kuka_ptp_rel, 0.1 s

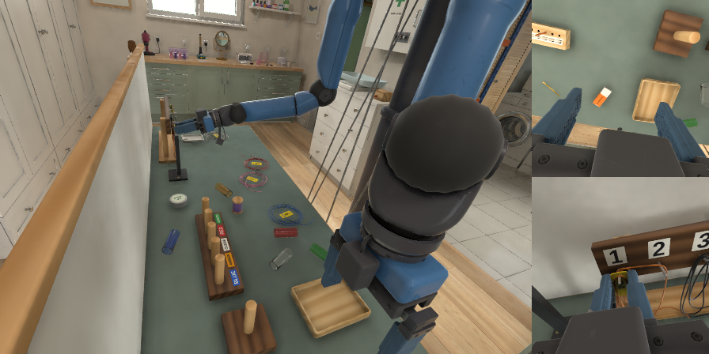R joints 21 -6 83 82 -19 -87, 577 -328 124, 97 -3 -26, -3 -100 -1, 20. L joints 36 15 99 0 -115 -36, 433 469 188, 0 0 -100, 0 -100 0, 94. Torso joints 790. Base. Camera 633 591 477, -36 -78 -51, -93 36 11

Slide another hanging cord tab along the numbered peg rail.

R: PTP_REL {A1 0.52, A2 -1.17, A3 1.53, A4 -0.95, A5 -0.56, A6 0.89}
R: GRIP(0.0)
L: PTP_REL {A1 0.02, A2 -0.02, A3 0.05, A4 0.01, A5 -0.02, A6 -0.02}
